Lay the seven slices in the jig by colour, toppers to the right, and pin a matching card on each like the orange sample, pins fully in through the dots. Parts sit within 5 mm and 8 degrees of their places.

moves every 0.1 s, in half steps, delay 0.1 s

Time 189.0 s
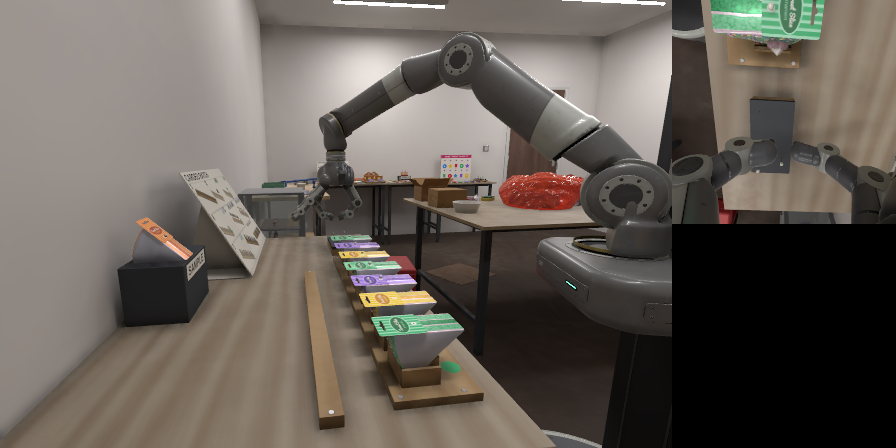C511 R500544508499600499401499487013t500481658i530625656m500517660r470625657e571450444

R489544564
R494542536
R497532513
R499518502
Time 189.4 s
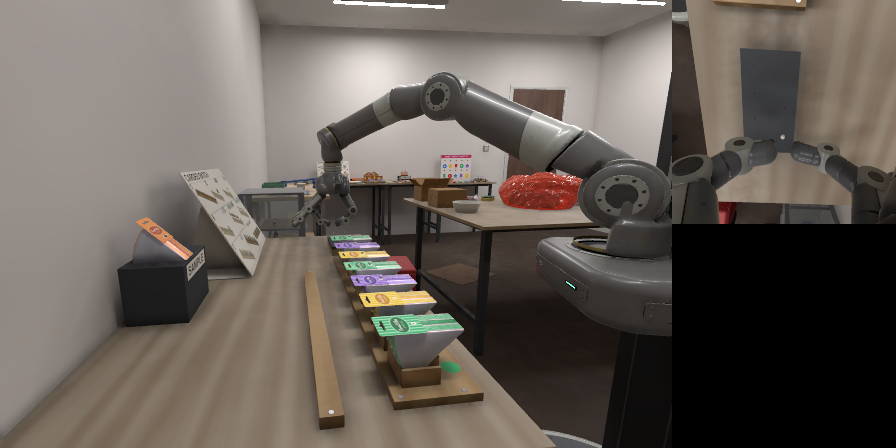C511 R498553523499600499401499487013t500481658i530625656m500517660r470625657e566464454

R500508500
hold
hold
hold
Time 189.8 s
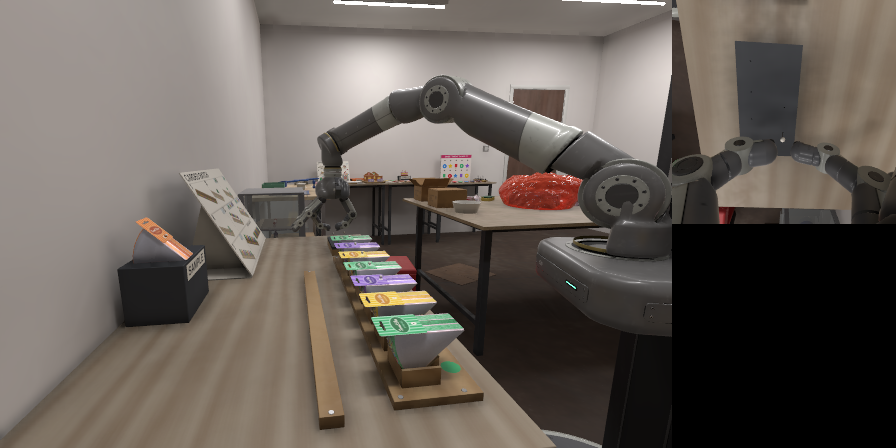C511 R497556523499600500401499487013t500481658i530625656m500517660r470625657e566465454

R500506498
R500514498
R498516500
R498514500
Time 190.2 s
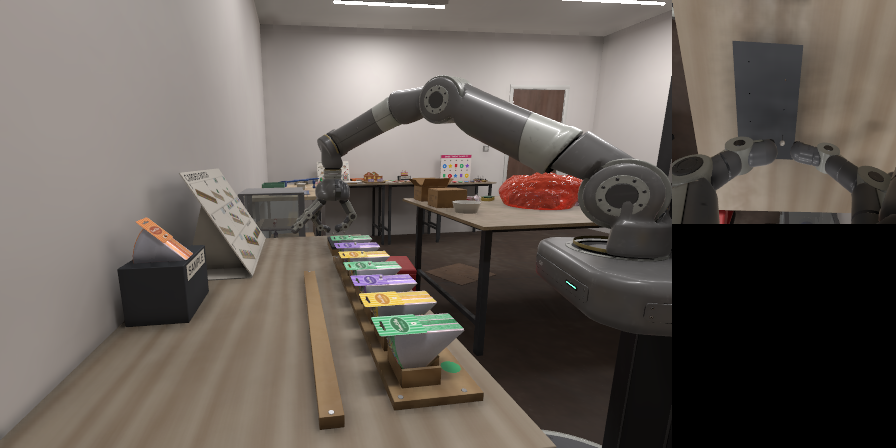C511 R497558523499600500401499487013t500481658i530625656m500517660r470625657e566465454

hold
hold
hold
R502500501
hold
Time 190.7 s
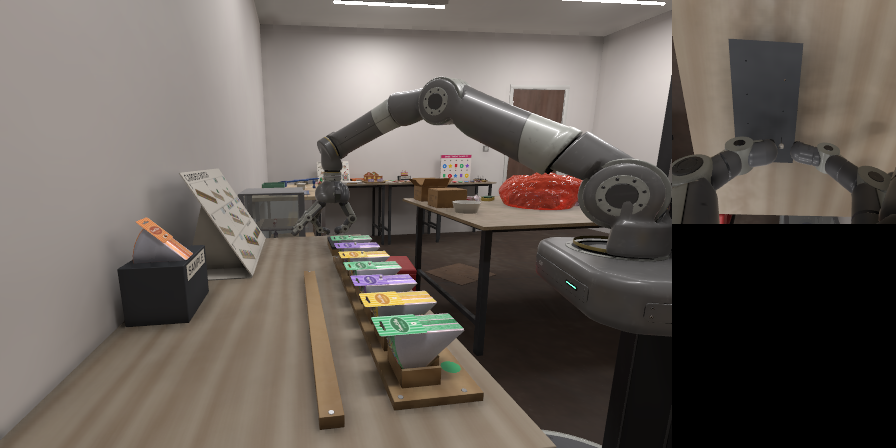C511 R497559523498600500401498487013t500481658i530625656m500517660r470625657e565466455

hold
hold
Rt500505500m500495500
hold
Rt500505500m500495500
